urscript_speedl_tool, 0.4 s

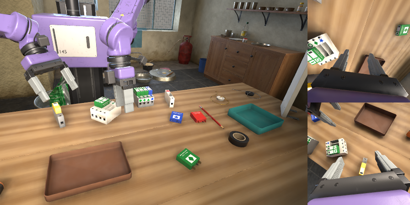R -281 256 512, 51 82 -26, -46 0 -89, 94. L -74 281 489, 12 98 -17, 53 -20 -82, 58. Camera 382, 3 47 88, 100 -7 0

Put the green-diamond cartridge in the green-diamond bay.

speedl(in_tool([0.027, -0.219, 0.132, 0.02, 0.00, -0.03]), a=5) # right
rq_move(0) # right
speedl(in_tool([0.047, 0.196, 0.081, -0.37, -0.12, -1.82]), a=5) # left
rq_move(98) # left
